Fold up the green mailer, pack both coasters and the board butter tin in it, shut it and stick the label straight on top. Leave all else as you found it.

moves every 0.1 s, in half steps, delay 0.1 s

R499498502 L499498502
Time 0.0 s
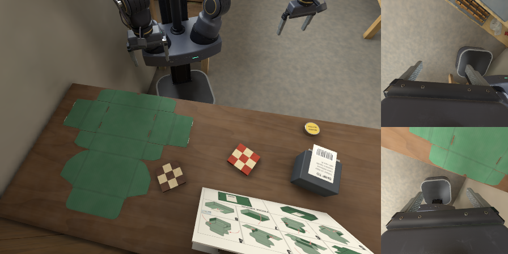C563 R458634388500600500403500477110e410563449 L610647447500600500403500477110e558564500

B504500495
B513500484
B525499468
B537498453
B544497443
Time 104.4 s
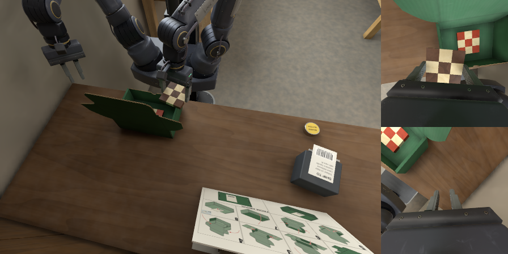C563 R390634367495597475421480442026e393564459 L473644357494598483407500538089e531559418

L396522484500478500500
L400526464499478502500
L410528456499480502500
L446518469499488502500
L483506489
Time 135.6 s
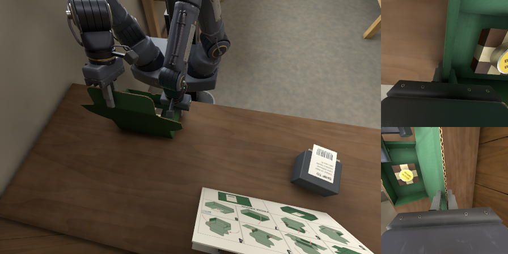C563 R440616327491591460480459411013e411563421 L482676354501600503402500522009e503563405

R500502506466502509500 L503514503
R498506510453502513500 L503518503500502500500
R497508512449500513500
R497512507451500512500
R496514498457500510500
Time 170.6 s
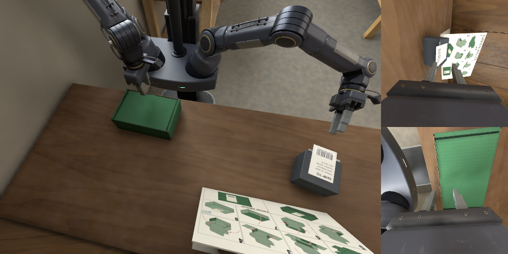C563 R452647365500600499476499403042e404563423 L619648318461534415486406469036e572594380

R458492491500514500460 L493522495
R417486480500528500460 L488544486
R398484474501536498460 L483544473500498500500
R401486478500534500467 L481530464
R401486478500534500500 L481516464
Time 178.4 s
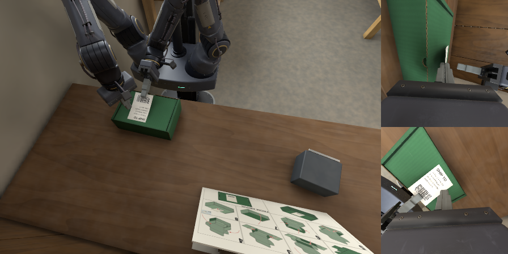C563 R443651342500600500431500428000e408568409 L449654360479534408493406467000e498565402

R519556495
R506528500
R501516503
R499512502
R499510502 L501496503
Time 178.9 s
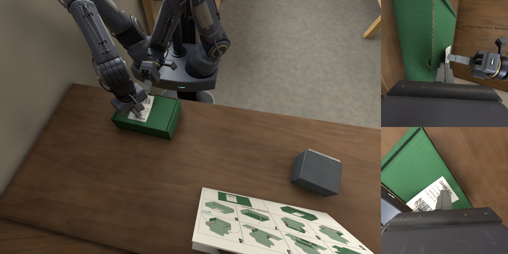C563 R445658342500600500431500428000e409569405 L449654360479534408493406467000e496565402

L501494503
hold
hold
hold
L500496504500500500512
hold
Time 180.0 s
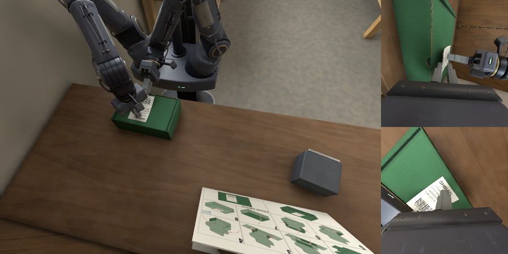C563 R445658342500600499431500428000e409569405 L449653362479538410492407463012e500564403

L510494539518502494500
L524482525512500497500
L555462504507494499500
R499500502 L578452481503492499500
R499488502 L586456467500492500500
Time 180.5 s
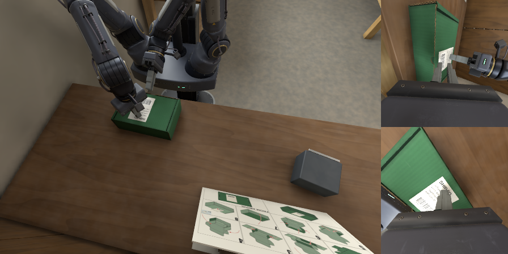C563 R445658341500600499431500428000e409569405 L458648367481547414490412454012e521559409

R504482521 L581466456500492500500
R513488557500498500500 L578476448500492500500
R513500562 L578482444500492500500
R506508533 L578486439500492500500
R501514507 L579486436498492499500
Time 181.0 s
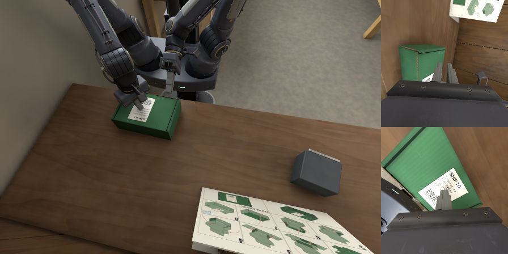C563 R447656351500600499432500427000e408566412 L482640351488547413494412453012e546561419

R500516500 L578486438498492499500
R499512502 L577486441500492500500
L575484440500492500500
R499500502 L558488455500494500500
R499488502 L528494479
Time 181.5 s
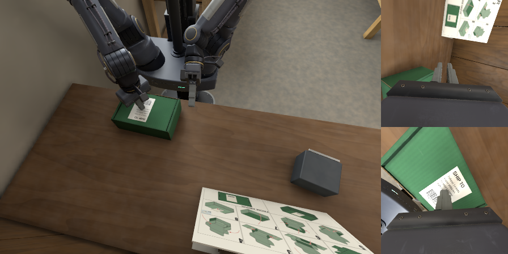C563 R447658351500600500432500427000e408567411 L502637334494548412497412453012e555564427

R504482521
R513488557
R513500562
R506508531
R501514507
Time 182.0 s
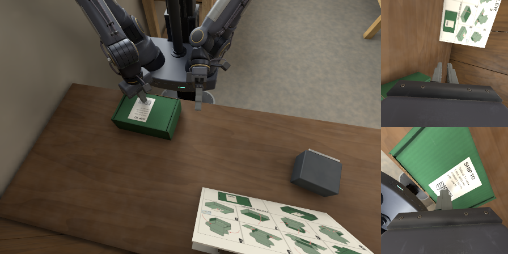C563 R449657360500600500432500427000e407564417 L503637334494547412497412453012e555564428

R501516503
R499510502
R499508502
R499500502
R499488502
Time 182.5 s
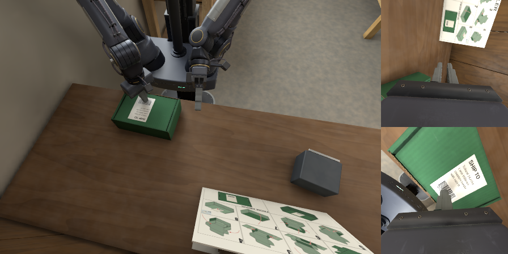C563 R449658360500600500432500427000e407564416 L503637334494547412497412453012e555564428

R499482502
R501486503
hold
hold
hold
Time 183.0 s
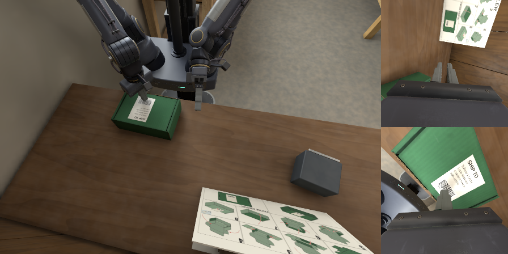C563 R449656360500600500432500427000e407564417 L503637334494547412497412453012e555564428

hold
hold
R497500503 L497498503
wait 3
R496458500500500500540 L500500504500500500540
R487422499500500500540 L500500504500500500540
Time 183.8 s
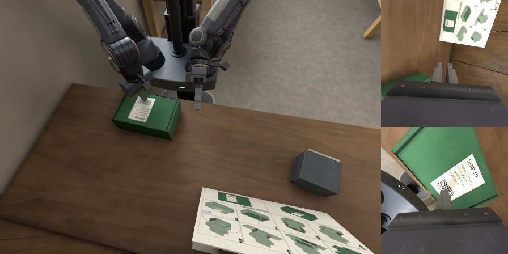C563 R448653360500600500432500427000e406564419 L503637334494548412497412453012e555564427

R462424497500502500540 L498498504498500499540
R436448493500500500540 L499498502498500499540
R416470488500500500540 L497498501500500500540
R411490489500500500540 L499498502500500500538
R405498488500500500538
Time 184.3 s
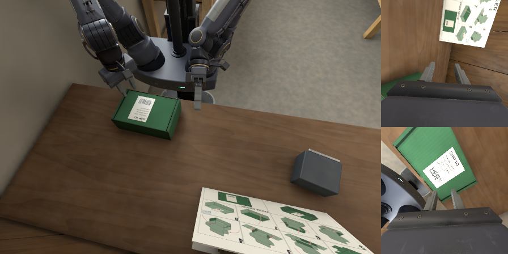C563 R433640358501600500431500427049e400563427 L502637334494547412497412453064e554564427

R408498487
R408498487
R413498489499502502500
R446500495
hold
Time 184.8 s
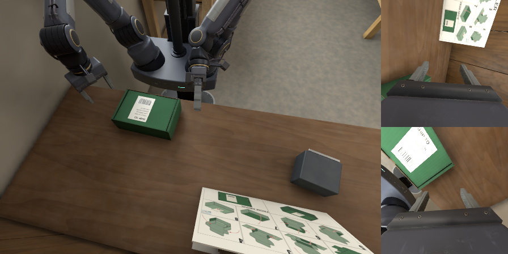C563 R408640354501600500431500428080e396564429 L502637334494547412497412453080e554564427

hold
hold
R501498503
hold
hold
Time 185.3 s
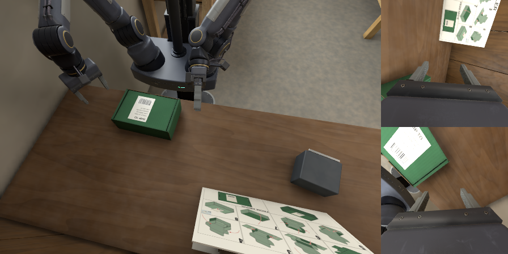C563 R408640354500600500431500428080e396564429 L502637334494547412497412453080e554564427

hold
hold
hold
hold
hold
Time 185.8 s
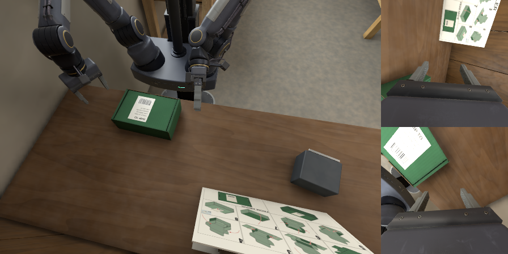C563 R409640354500600500431500428080e396564429 L502637334494547412497412453080e554564427

done
